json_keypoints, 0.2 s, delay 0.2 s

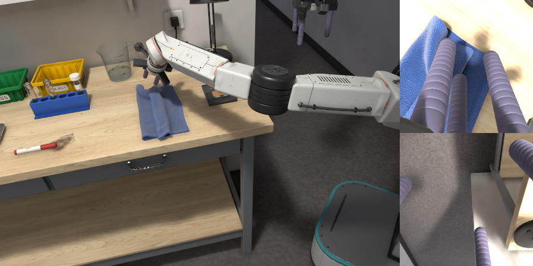R 435 24 1111, 0 0 -100, 0 100 0, 116. L 907 330 988, 60 -32 -73, -1 -92 39, 38. Camera 97 1112 1605, 48 -61 -64, -83 -56 -9
{"right": {"points": [434.8, 24.3, 1230.8, 434.5, -43.9, 1110.9, 434.5, 92.1, 1110.6]}, "left": {"points": [834.4, 368.3, 1076.0, 906.6, 303.8, 999.4, 906.9, 356.7, 976.8]}}

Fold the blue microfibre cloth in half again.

{"right": {"points": [434.4, 23.8, 1230.9, 434.2, -44.2, 1110.9, 434.2, 91.8, 1110.8]}, "left": {"points": [814.5, 397.8, 1079.4, 893.5, 336.7, 1007.6, 881.3, 380.6, 977.6]}}
